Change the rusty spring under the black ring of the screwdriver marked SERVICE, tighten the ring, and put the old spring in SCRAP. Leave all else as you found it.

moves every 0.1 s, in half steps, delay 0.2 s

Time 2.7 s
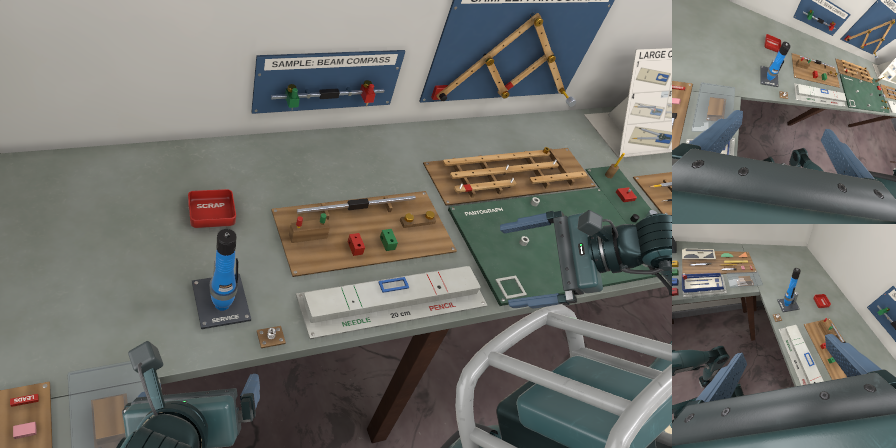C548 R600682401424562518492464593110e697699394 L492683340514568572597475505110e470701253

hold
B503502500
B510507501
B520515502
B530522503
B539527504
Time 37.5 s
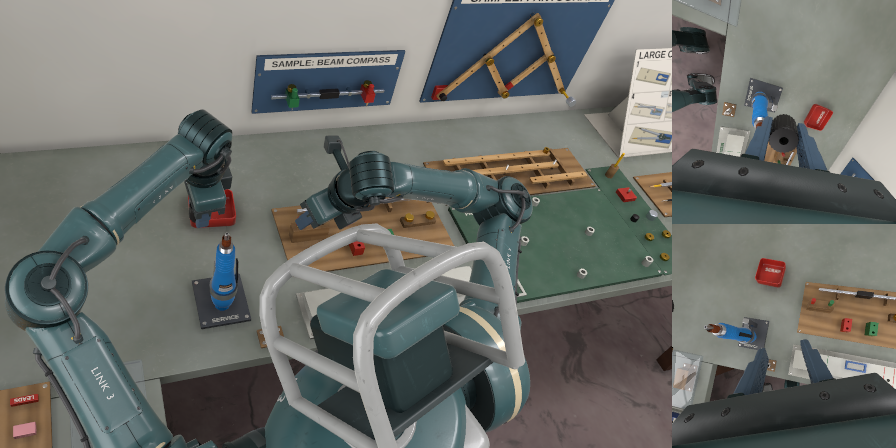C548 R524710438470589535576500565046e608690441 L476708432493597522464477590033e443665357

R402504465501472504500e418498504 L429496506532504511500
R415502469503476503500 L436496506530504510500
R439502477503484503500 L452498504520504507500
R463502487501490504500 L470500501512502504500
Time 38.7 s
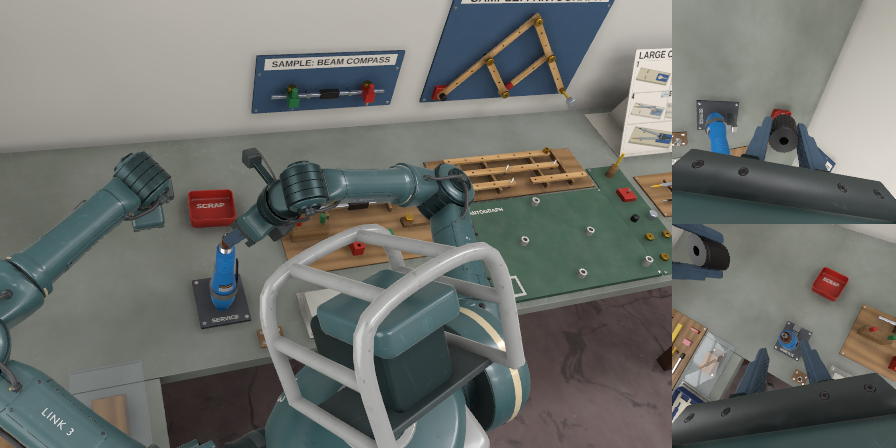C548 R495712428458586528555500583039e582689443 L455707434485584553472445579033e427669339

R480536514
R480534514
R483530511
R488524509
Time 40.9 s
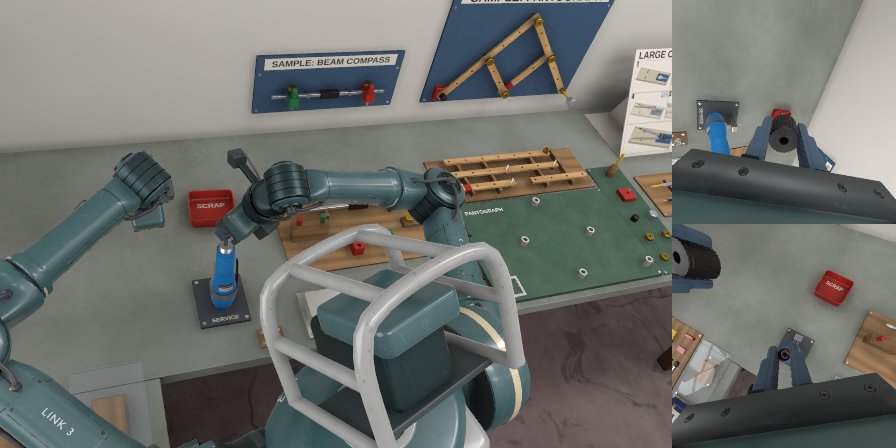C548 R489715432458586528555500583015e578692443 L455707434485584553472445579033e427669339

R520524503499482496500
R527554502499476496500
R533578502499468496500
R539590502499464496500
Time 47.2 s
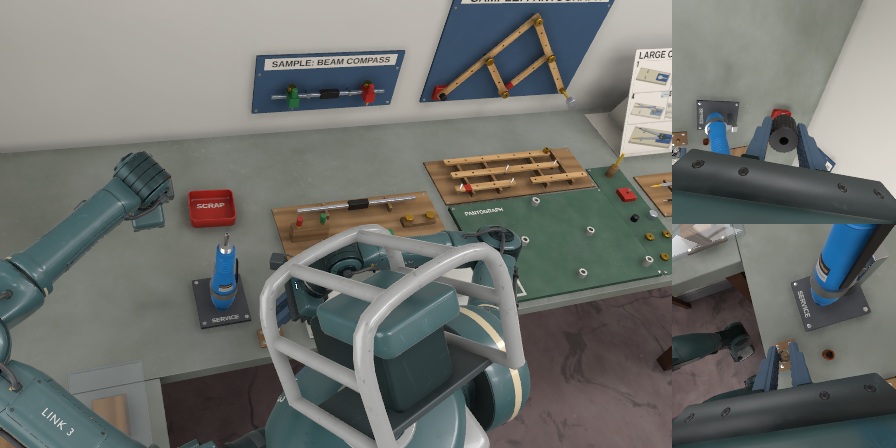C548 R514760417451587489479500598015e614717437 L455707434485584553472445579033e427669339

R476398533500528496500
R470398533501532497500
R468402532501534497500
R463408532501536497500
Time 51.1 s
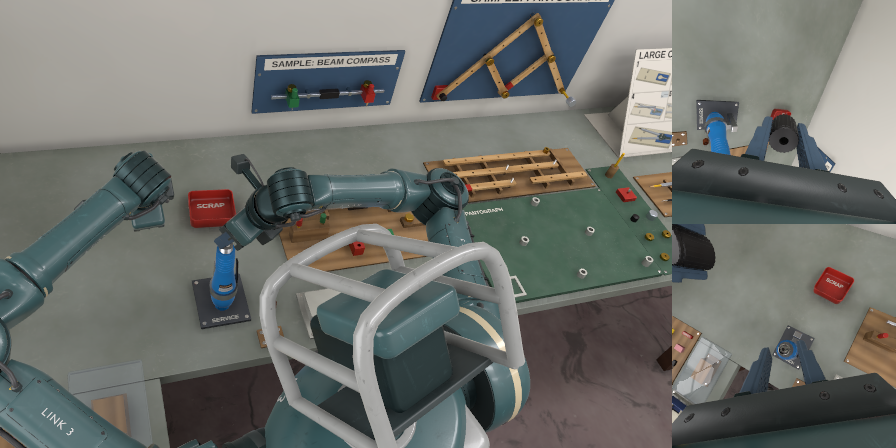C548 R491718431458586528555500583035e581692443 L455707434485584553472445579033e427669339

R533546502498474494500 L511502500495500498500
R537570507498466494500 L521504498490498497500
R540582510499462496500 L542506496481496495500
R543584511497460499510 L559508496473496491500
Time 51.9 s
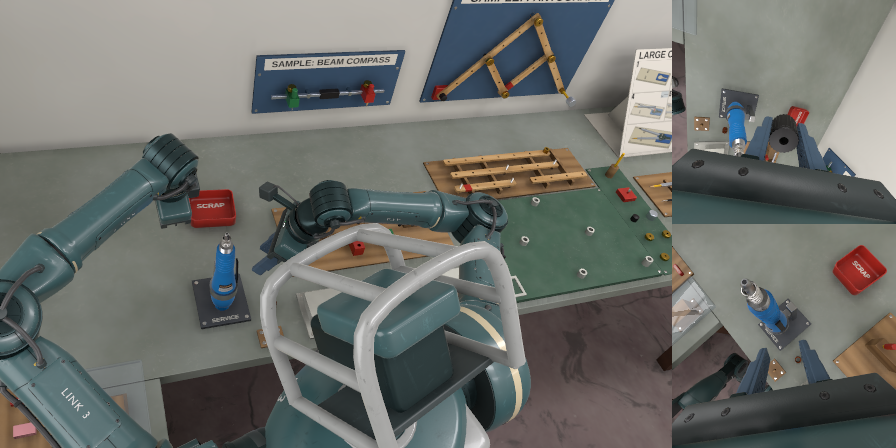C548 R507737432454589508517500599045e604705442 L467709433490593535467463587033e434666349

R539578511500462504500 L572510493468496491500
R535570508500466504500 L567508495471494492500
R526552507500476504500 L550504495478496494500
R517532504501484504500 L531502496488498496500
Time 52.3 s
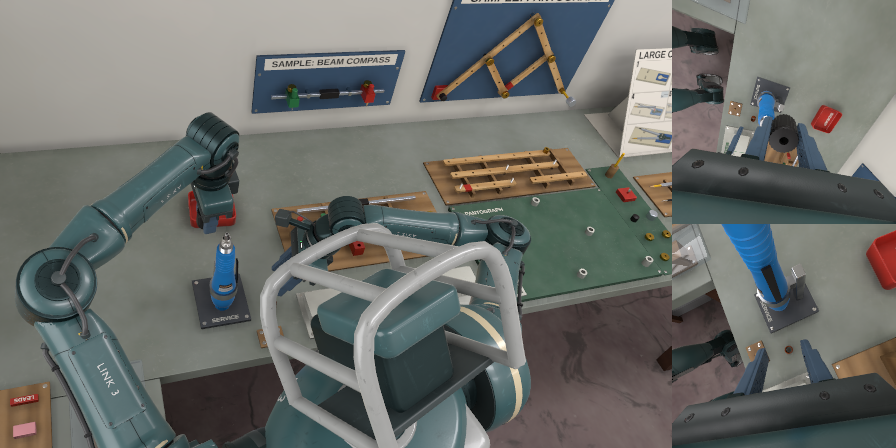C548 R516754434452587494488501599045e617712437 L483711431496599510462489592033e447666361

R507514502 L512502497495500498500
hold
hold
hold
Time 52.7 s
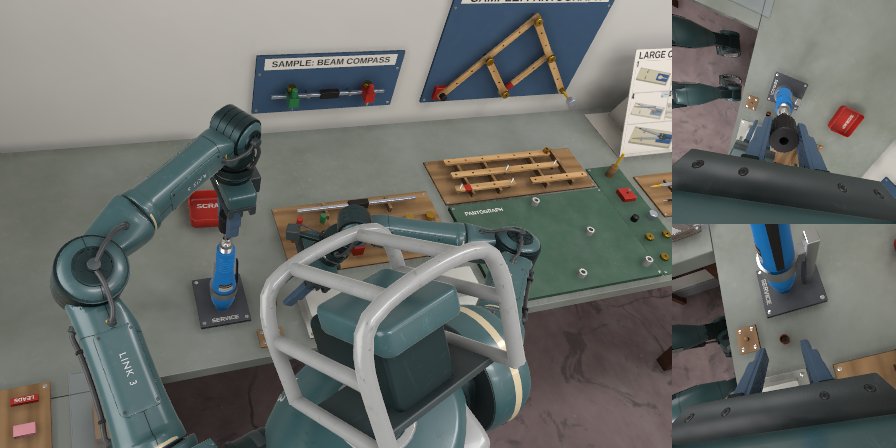C548 R520763435451586488476500597045e622715434 L491712430499600499460500591033e453667366

L498512501
L498526501
L498540501
L498548501
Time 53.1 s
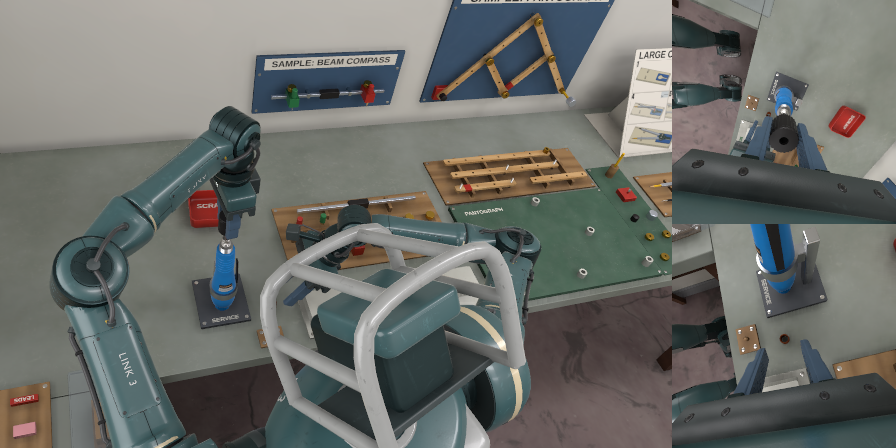C548 R520762435451586488476500597045e622714434 L491714430499600499460500592033e453667366

L498544501
L500530500
L502522499
L500518500
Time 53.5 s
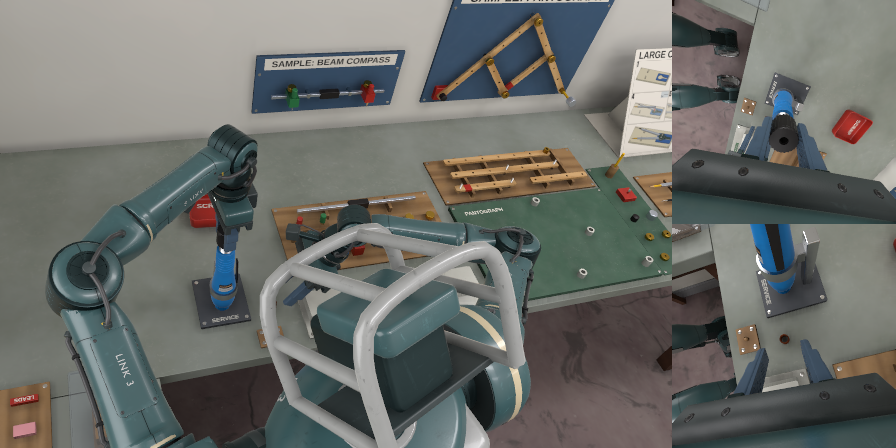C548 R520762435451586488476500597045e622714434 L490723431499600499460500591033e451671367

hold
hold
hold
L500504500500536500500
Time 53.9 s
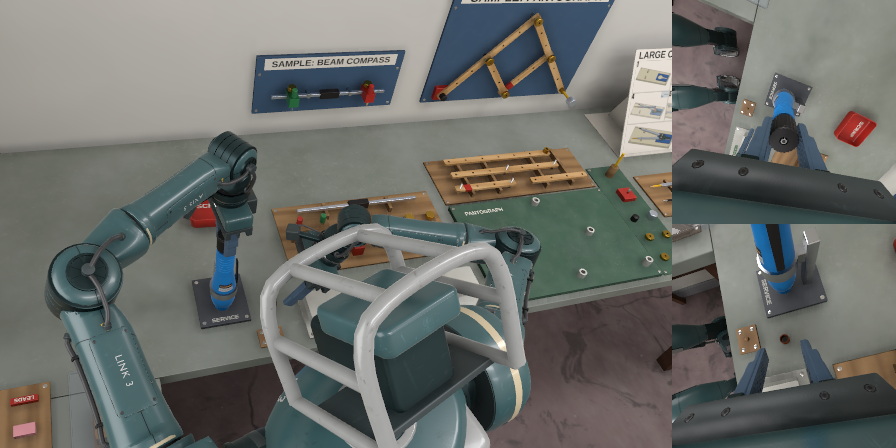C548 R520762435451586488476500597045e622714434 L491725431499600499460500592033e450673367

L500504500500574500500
L500504500498598501500
L500504500498608501500
L500504500498612501500
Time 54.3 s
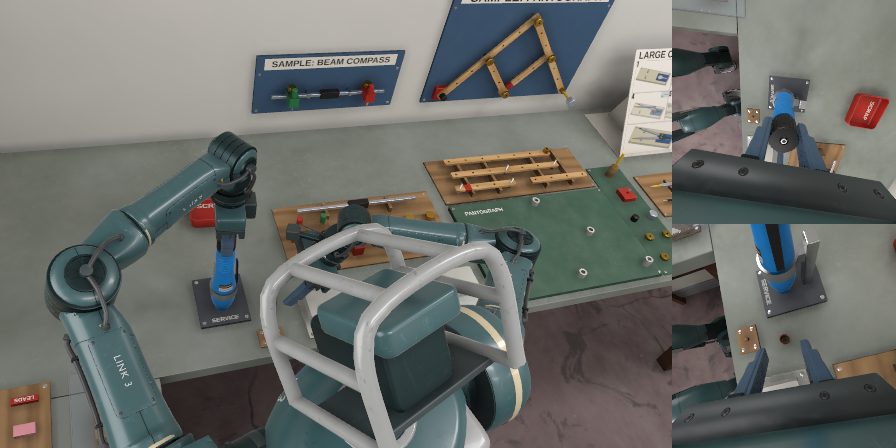C548 R520762435451586488476500597045e622714434 L491725431499600499493501600033e450674367

L500504500498614501500
L500504500498614501500
L499504498498614501500
L499504498498614501500
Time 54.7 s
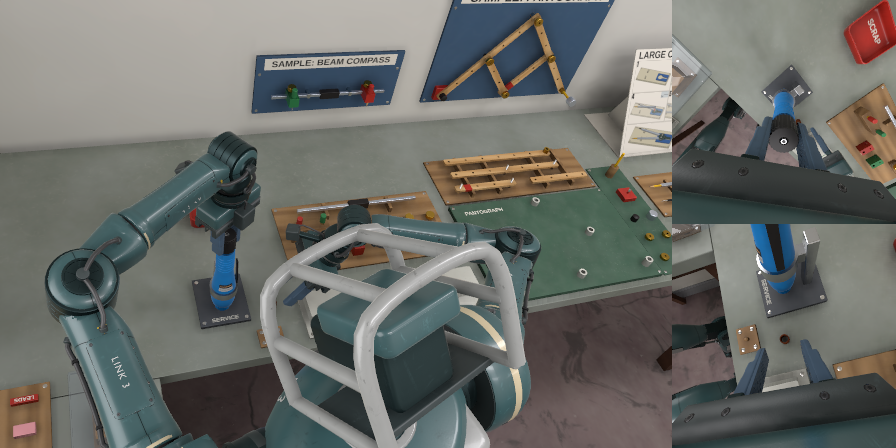C548 R520762435451586488476500597045e622714434 L491725431499600499569501573033e449677368

L499504498498614501500
L499504498498614501500
L499504498498612501500
L499504498498612501500
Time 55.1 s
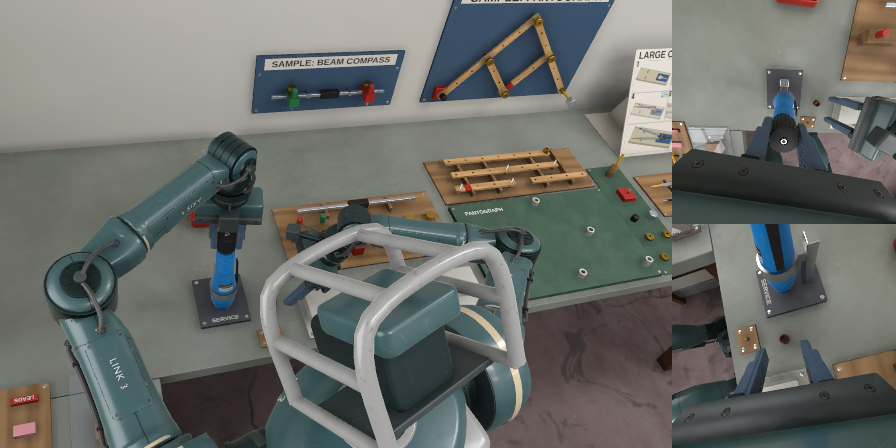C548 R520762435451586488476500597045e622714434 L491725431499600500600501498033e449679369

L499504498498614501500
L499504498498614501500
L497504499499614503500
L497504499499614503500
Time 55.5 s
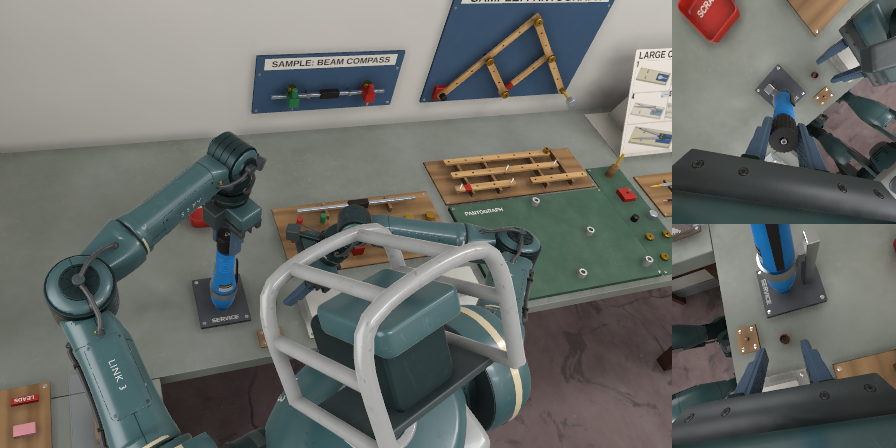C548 R520762435451586488476500597045e622714434 L491725431500600499566500425033e449682369

L497504499499614503500
L497504499499614503500
L497504499499614503500
L497504499501614502500
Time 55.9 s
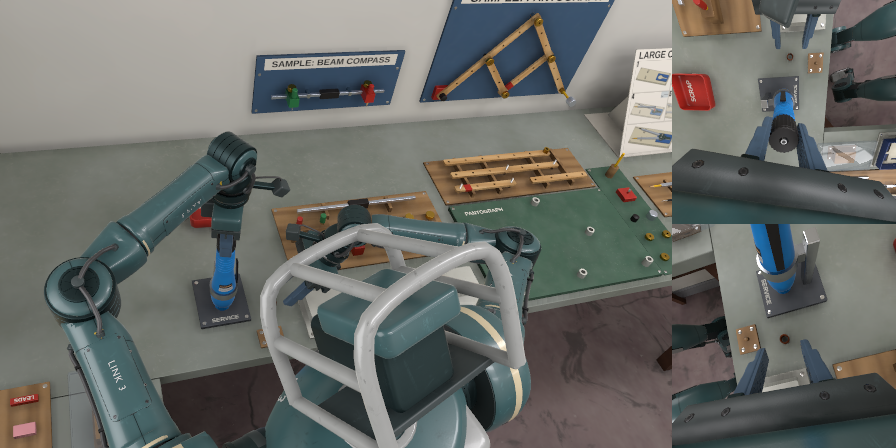C548 R520762435451586488476500597045e622714434 L491725431500600499489499401033e449683370

L498504501501612502500
L498504501501612502500
L500504500500612500500
L500504500500606500500
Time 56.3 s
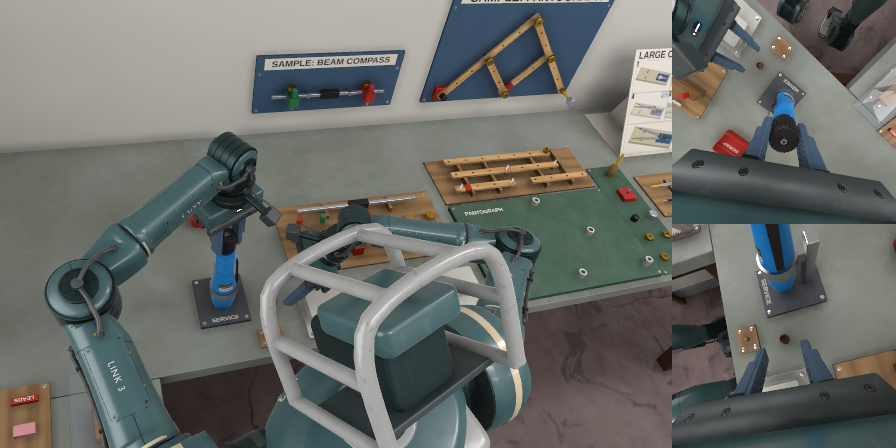C548 R520762435451586488476500597045e622714434 L491725430499600499420499441033e449685370

L500504500500590500500
L500504500500556500500
hold
hold
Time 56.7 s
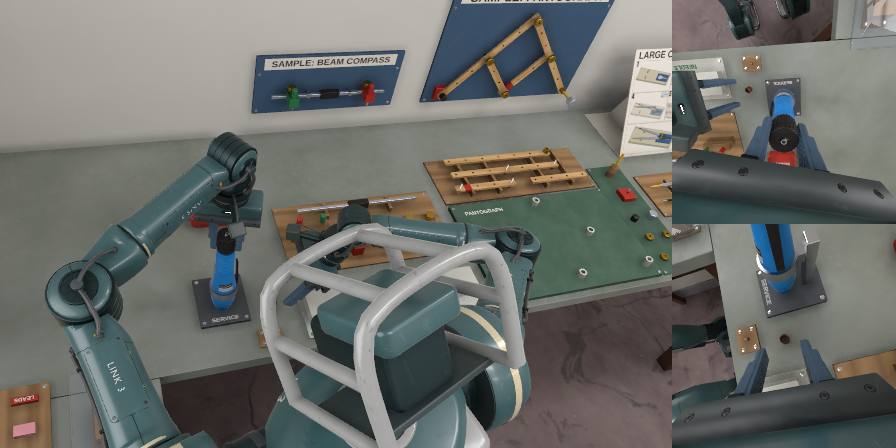C548 R520762435451586488476500597045e622714434 L491725430499600499400499506033e449686370

hold
L500504500500500500514
hold
hold
hold
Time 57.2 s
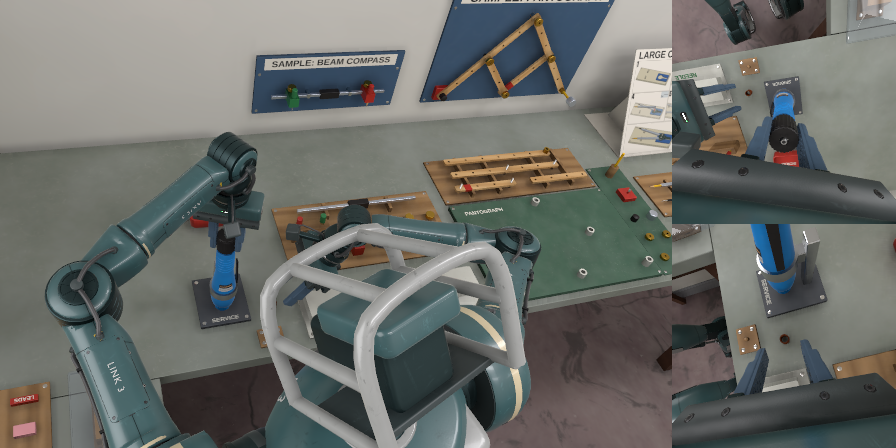C548 R520762435451586488476500597045e622714434 L491726430499600499401499510034e449686370

L500498500500482500500
L500498500500446500500
L500500500501414502500
L500500500501398502500
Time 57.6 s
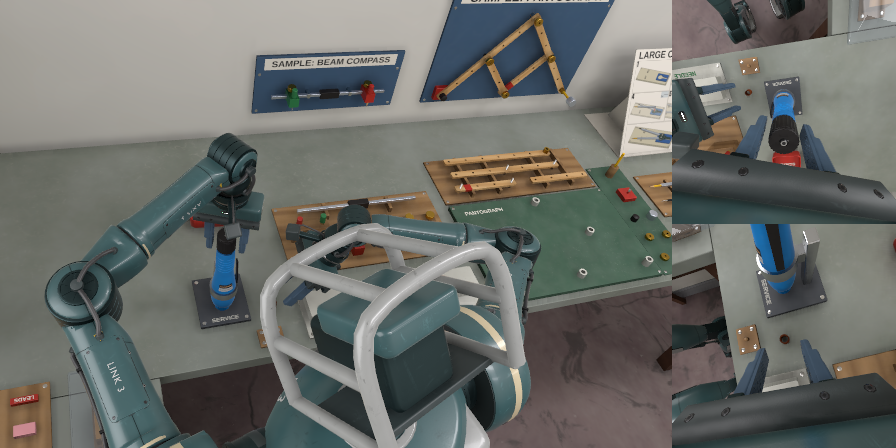C548 R520762435451586488476500597045e622714434 L491726430499600499400499505047e449686370

L502500499500392500500
L500500500502388499500
L500500500502388499500
L500500500500388500500
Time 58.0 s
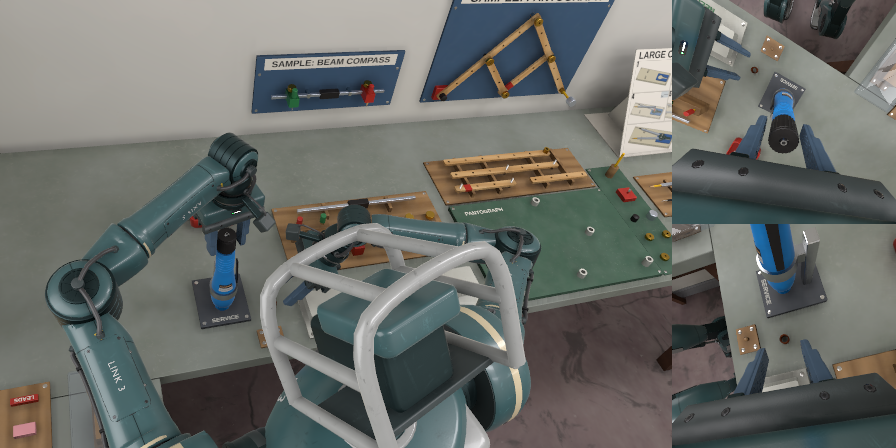C548 R520762435451586488476500597045e622714434 L491726430499600499421498439047e449685370

L500500500500388500500e501486497
Re499492503 L500500500500388500500
L500498500501388502500
L500498500500388500500
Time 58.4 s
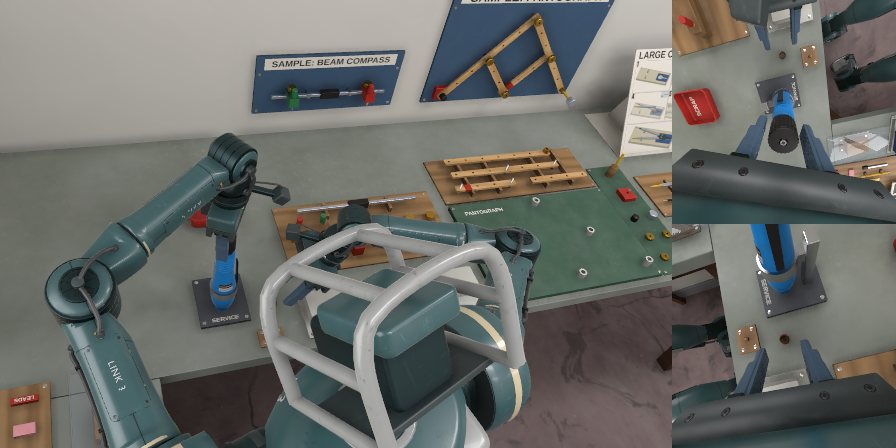C548 R520762435451586488476500597045e622715434 L491726430499600499492499400047e449683370

L500500500500388500500
L498500501501388502500
L500500500501388502500
L502500499502388499500
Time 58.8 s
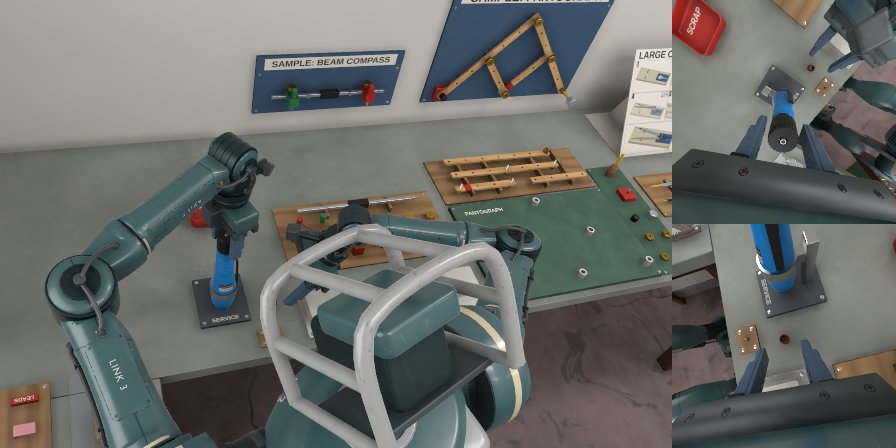C548 R520762435451586488476500597045e622713434 L491726430499600498568499427047e449681369

L500500500502388499500
L498500501500388500500
L500500500500388500500
L500500500501388502500
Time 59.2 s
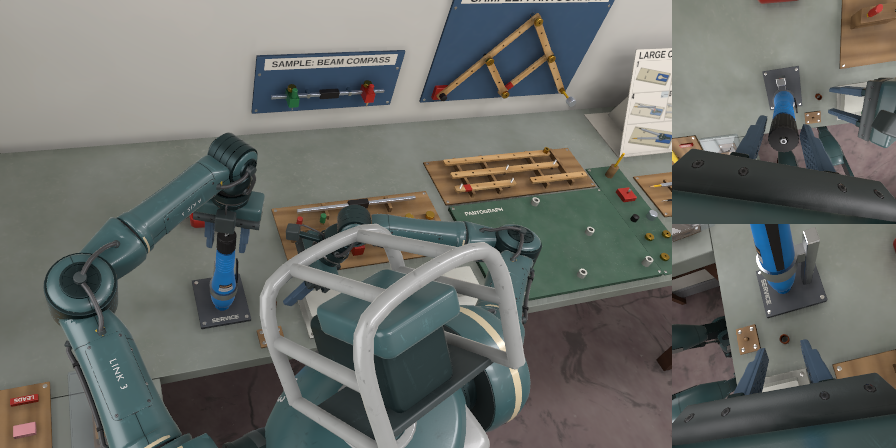C548 R520762435451586488476500597045e622713434 L491726430499600499600501501047e449680369

L500500500501388502500
L500500500500388500500
L500500500500388500500
L500498500500388500500
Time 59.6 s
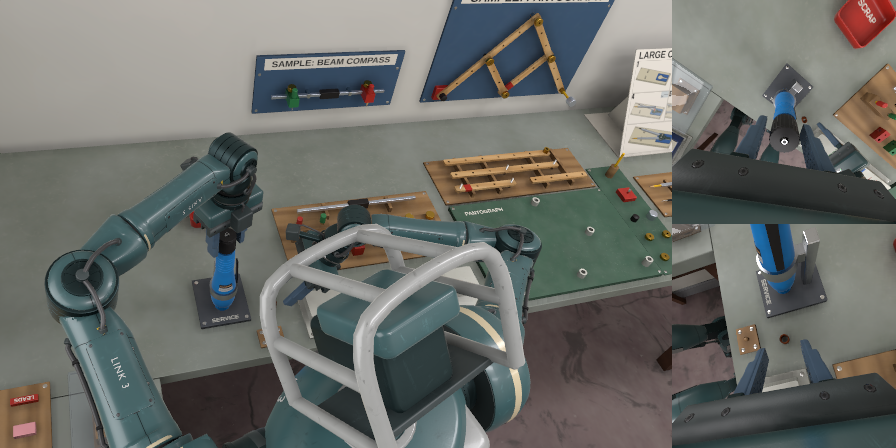C548 R520762435451586488476500597045e622713434 L491726430498600499566502575047e449677368

L502500499500394500500
L500500500500402500500e505480496
L500500500500428500500
L500498500500466500500
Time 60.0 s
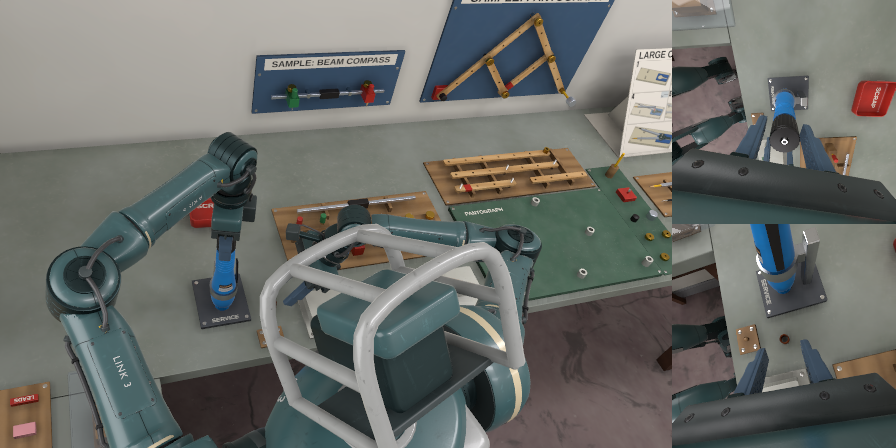C548 R520762435451586488476500597045e622713434 L491726430499600499491501600047e450675368

L500500500
hold
L500500500500500500460
L500500500500500500460
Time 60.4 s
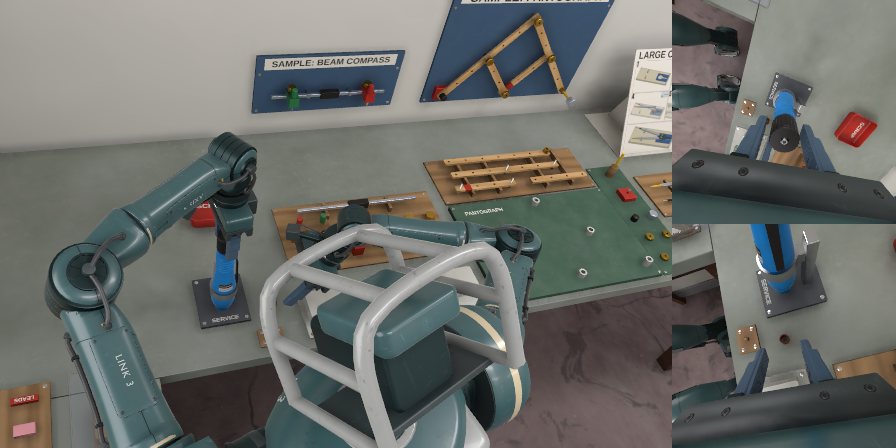C548 R520762435451586488476500597045e622713434 L491726430499600499459501591047e451673367

L500500500500500500460
L500500500500500500466
hold
hold
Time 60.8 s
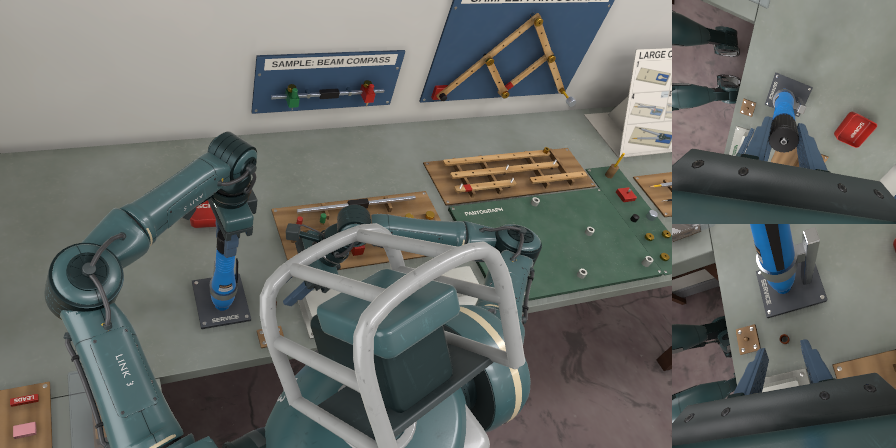C548 R520762435451586488476500597045e622713434 L491726431499600499459501591033e451673367

L502500499500520500500
L502500499500556500500
L502500499500586500500
L502500499500604500500
L502500499500610500500
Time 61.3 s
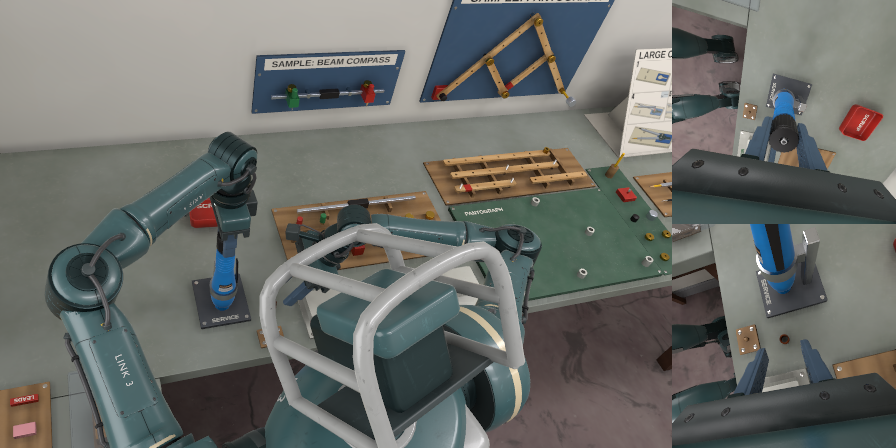C548 R520762435451586488476500597045e622713434 L491726431499600499476501597033e450673368

L502500499500612500500
L501500497499614498500
L501500497499614498500
L501500497498614501500
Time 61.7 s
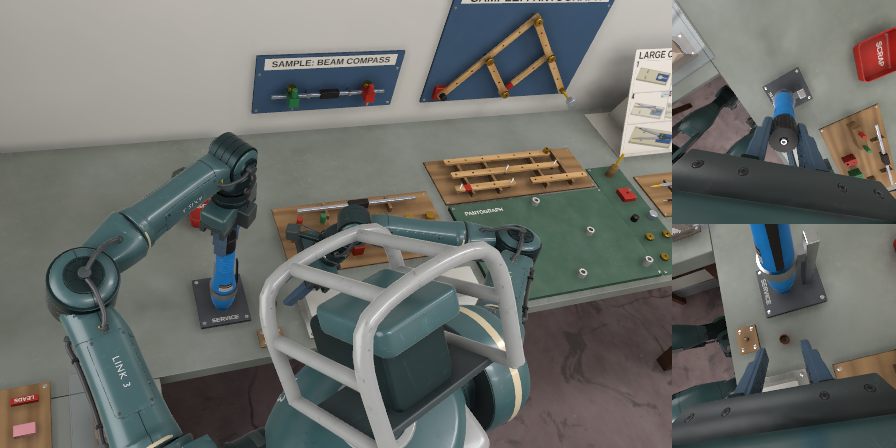C548 R520762435451586488476500597045e622713434 L491726431499600499552502586033e450676368

L501500497498614501500
L501500497497614499500
L501500497497612499500
L501500497498612501500
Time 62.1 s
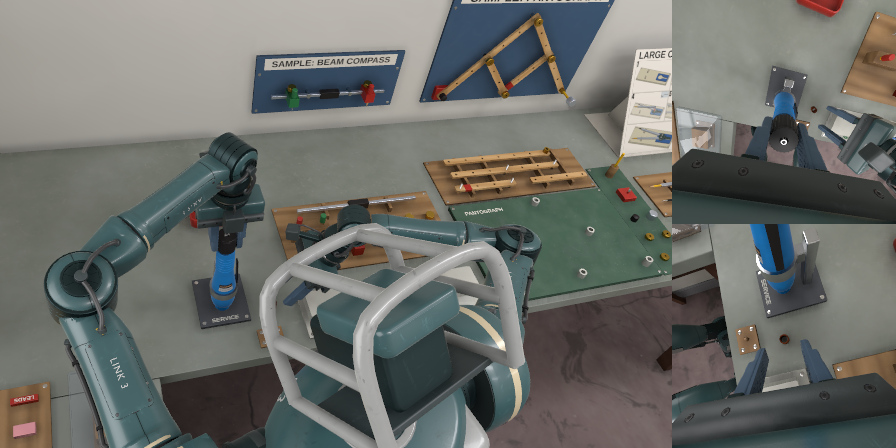C548 R520762435451586488476500597045e622713434 L491726431499600499598501519033e449679369

L501500497498614501500
L499500498498614501500
L499500498498614501500
L499500498498612501500
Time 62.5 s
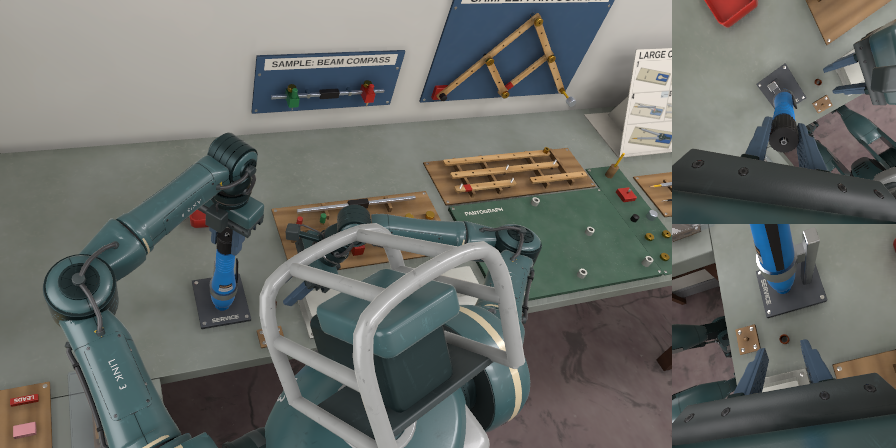C548 R520762435451586488476500597045e622713434 L491726431499600500580501440033e449681369

L499500498498612501500
L499500498498612501500
L499500498498612501500
L499500498499612503500
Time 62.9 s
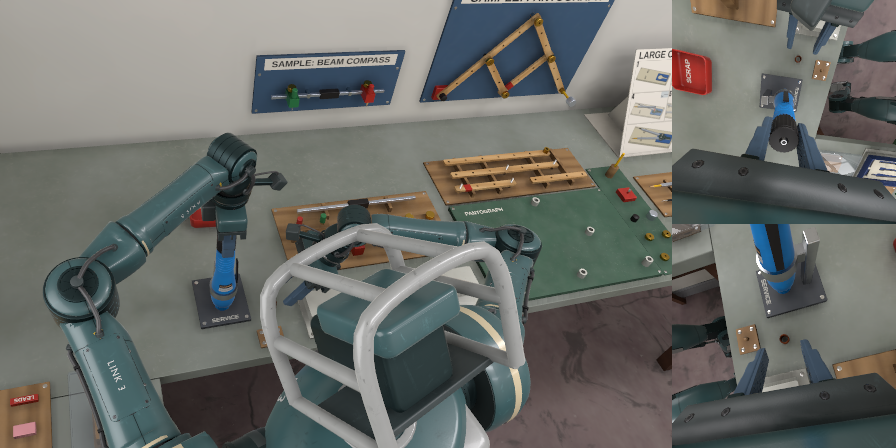C548 R520762435451586488476500597045e622713434 L491726431500600500509500400033e448683369

L499500498499612503500
L499500498499612503500
L499500498499612503500
L500500500499608503500
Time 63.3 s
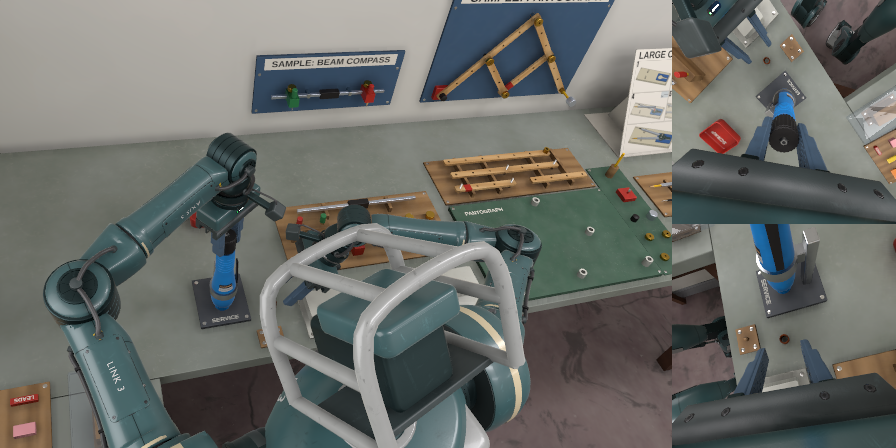C548 R520762435451586488476500597045e622713434 L491726431500600499433499426033e448685370

L500500500499598503500
L500500500499572503500
L500500500499536503500
hold
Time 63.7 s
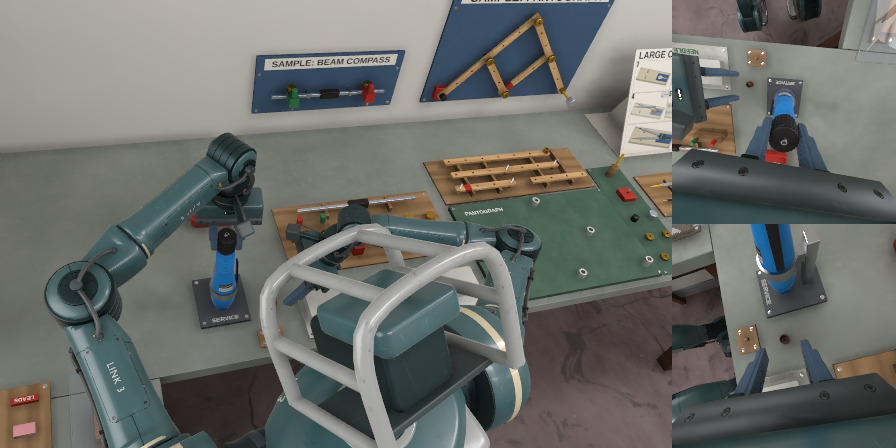C548 R520762435451586488476500597045e622713434 L491726430500600499400500495033e449686370

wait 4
L502500499
hold
hold
L502500499501500502514
hold
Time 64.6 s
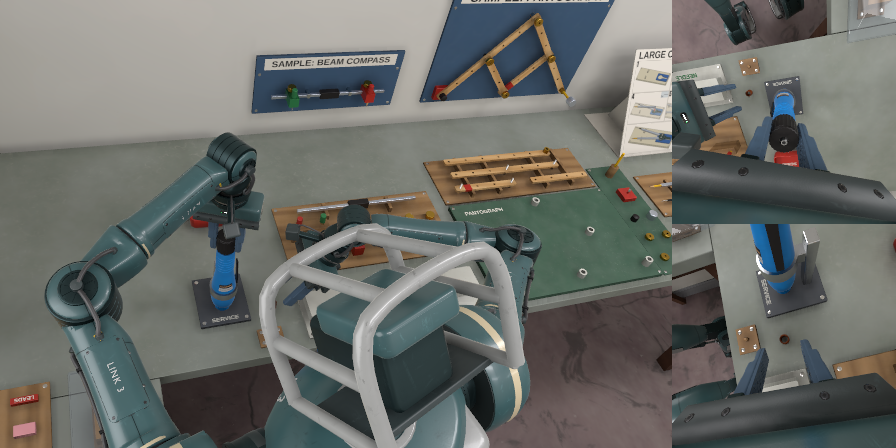C548 R520762435451586488476500597045e622713434 L491726430500600499401500511033e449686370

hold
hold
L500500500500480500500
L500500500500444500500
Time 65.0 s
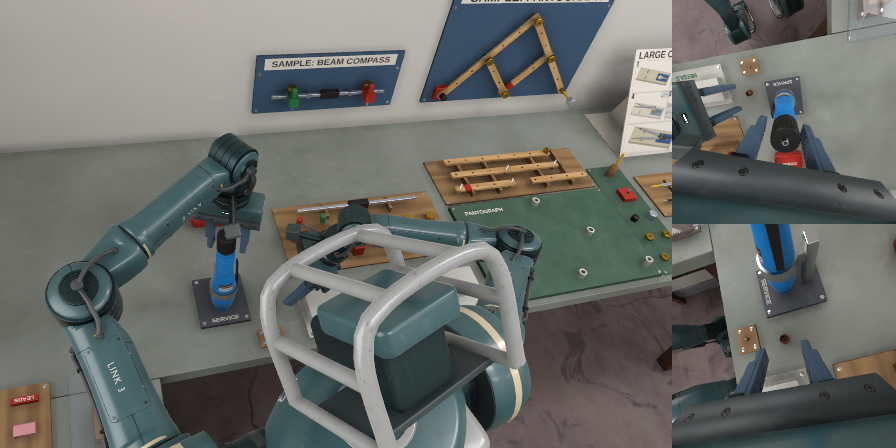C548 R520762435451586488476500597045e622713434 L491726430499600499401499511047e449686370

L500500500500414500500
L500500500500398500500
L500500500500392500500
L498500501500388500500
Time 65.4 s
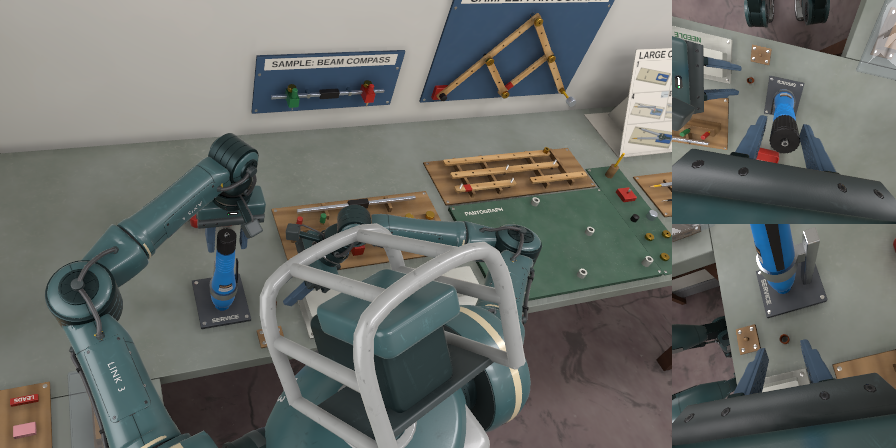C548 R520762435451586488476500597045e622713434 L491726430499600499406499465047e449686370

L498500501501388502500
L500500500501388502500
L502500499500388500500
L500500500502388499500
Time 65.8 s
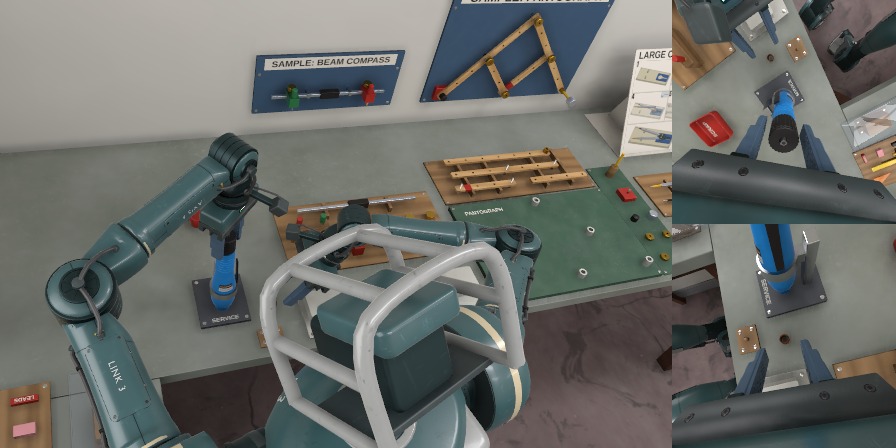C548 R520762435451586488476500597045e622713434 L491726430498600499462498408047e449685370

L500500500502388499500e499486496
L500500500500388500500
L500500500500388500500
L500500500500388500500
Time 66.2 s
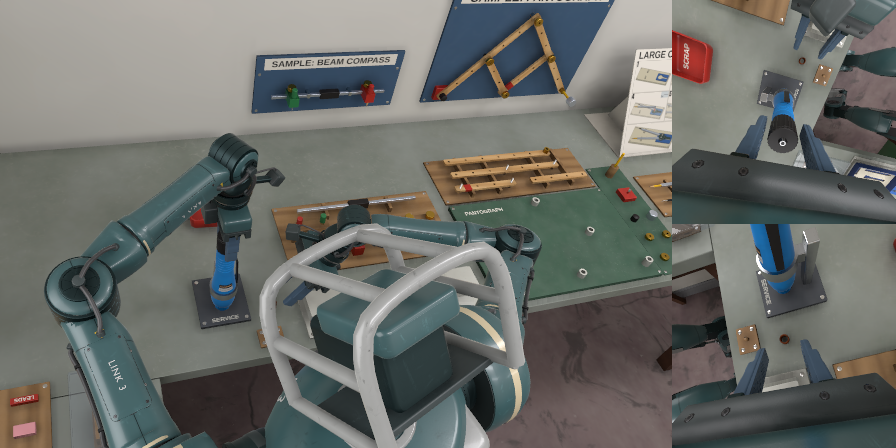C548 R520762435451586488476500597045e622713434 L491726430499600499543499409047e449683369

L500500500501388502500
L500500500501388502500
L500500500500388500500
L500500500502388499500
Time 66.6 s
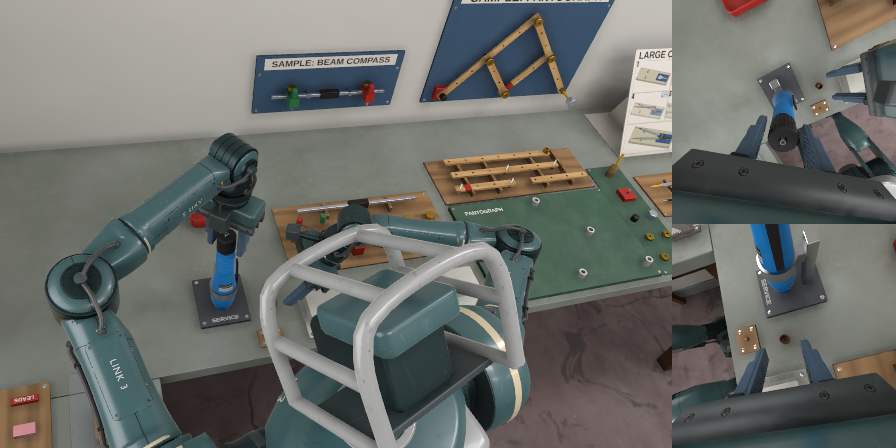C548 R520762435451586488476500597045e622713435 L491726430499600499596501470047e449681369

L500500500500388500500
L500500500500388500500
L500500500501388502500
L500500500501388502500
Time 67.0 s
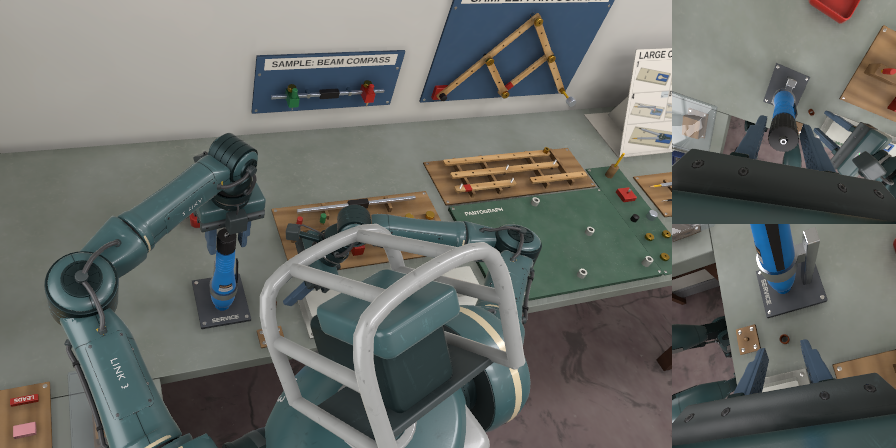C548 R520762435451586488476500597045e622713434 L491726430499600498586501551047e449679369

L500500500500388500500
L500500500500388500500
L500498500500394500500
L500500500500402500500
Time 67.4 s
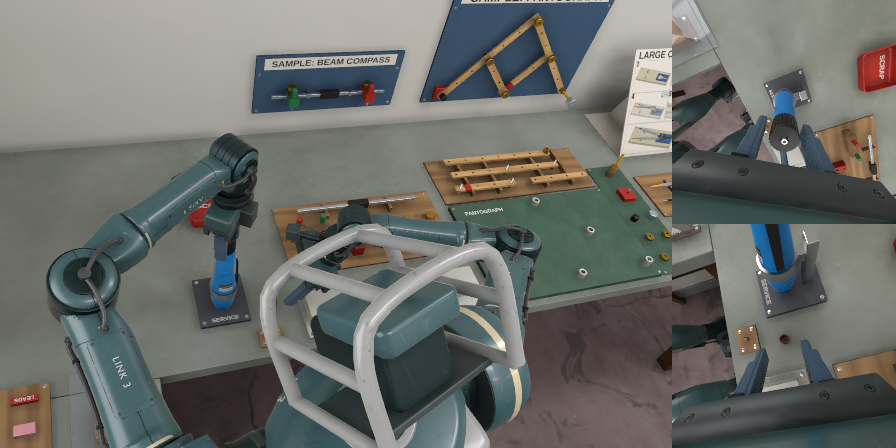C548 R520762435451586488476500597045e622713434 L491726430499600499520502598047e450677368

L500500500500428500500e503486497
L500500500500466500500
hold
hold
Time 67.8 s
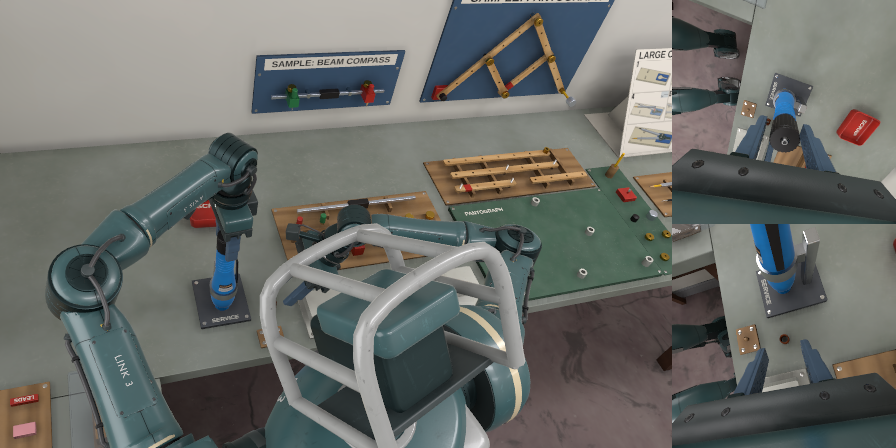C548 R520762435451586488476500597045e622713434 L491726430499600499460501592047e450674368

L500500500500500500460
L500500500500500500460
L500500500500500500460
L500500500500500500463
hold
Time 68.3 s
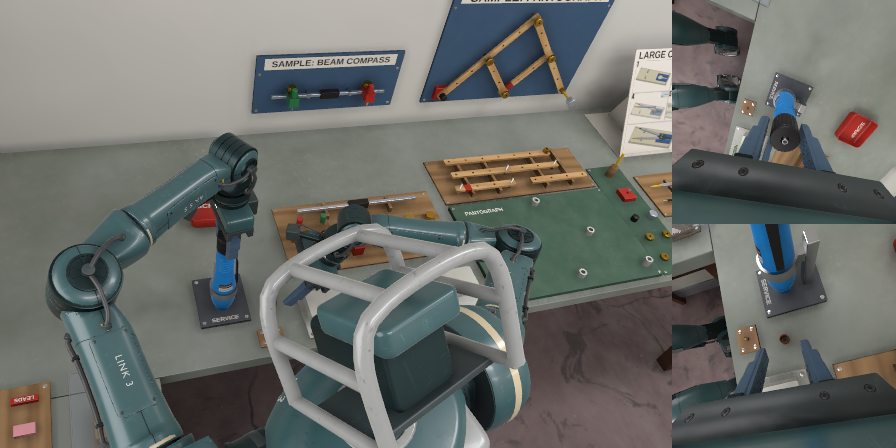C548 R520762435451586488476500597045e622713434 L491726430499600499459501591037e450674368

hold
L499500498500520500500
L501500497500556500500
L501500497500586500500
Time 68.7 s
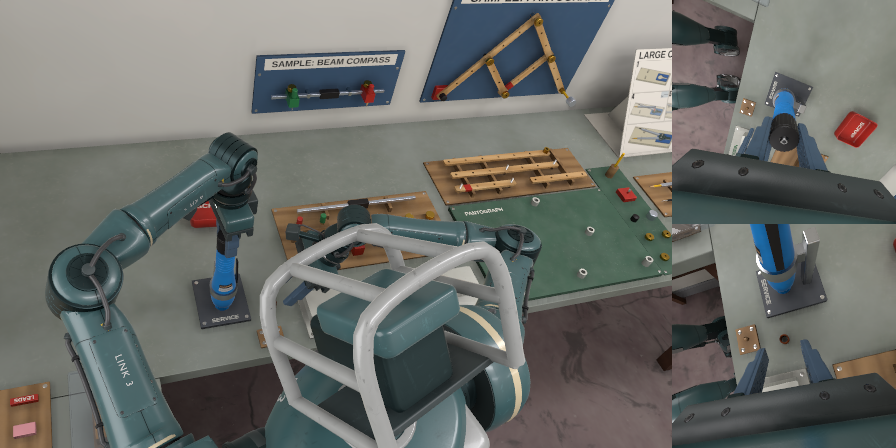C548 R520762435451586488476500597045e622713435 L491726431499600499460501592033e450674368

L499500498500604500500
L499500498500612500500
L499500498500612500500
L500500500498612501500
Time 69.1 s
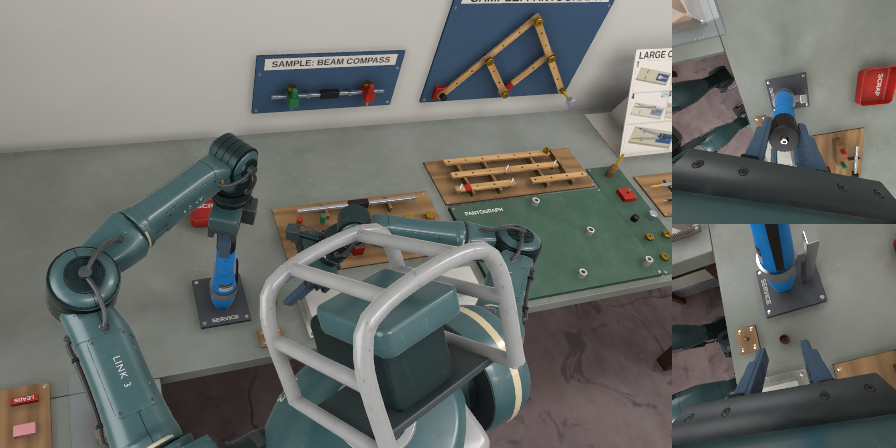C548 R520762435451586488476500597045e622713434 L491726431499600499524501597033e450676368

L500500500498612501500
L500500500500612500500
L502500499500612500500
L502500499498612501500
